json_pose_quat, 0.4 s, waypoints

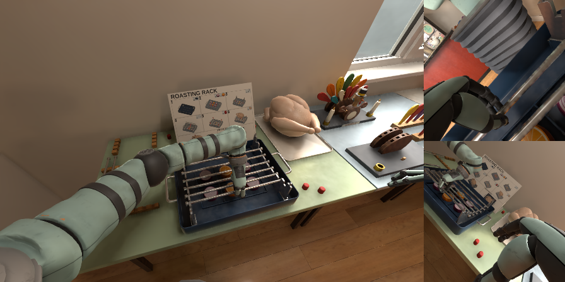R 441 -368 252, -5 19 -98, 77 64 9, 80, tips 12 -7 104, 17 85 105, 3 85 106. L 466 38 70, 0 0 -100, 89 46 0, 6, tips 13 -29 105, 18 -48 104, 4 -47 102. Base. Head 16 37. Camera 135 22 629, 70 22 -68, 27 -96 -3
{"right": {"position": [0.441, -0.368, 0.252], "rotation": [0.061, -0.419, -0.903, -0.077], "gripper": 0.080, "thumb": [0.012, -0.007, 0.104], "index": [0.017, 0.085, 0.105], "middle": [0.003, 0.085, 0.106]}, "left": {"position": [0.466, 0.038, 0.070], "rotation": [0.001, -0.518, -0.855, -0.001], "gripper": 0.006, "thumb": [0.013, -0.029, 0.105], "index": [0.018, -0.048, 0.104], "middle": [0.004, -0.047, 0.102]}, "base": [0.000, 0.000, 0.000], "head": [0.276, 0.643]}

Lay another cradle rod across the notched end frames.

{"right": {"rotation": [0.061, -0.419, -0.903, -0.076], "thumb": [0.012, -0.007, 0.105]}, "left": {"position": [0.465, 0.045, 0.109], "rotation": [0.002, -0.507, -0.862, -0.002], "gripper": 0.012, "thumb": [0.013, -0.026, 0.104], "index": [0.018, -0.052, 0.104], "middle": [0.004, -0.051, 0.102]}}
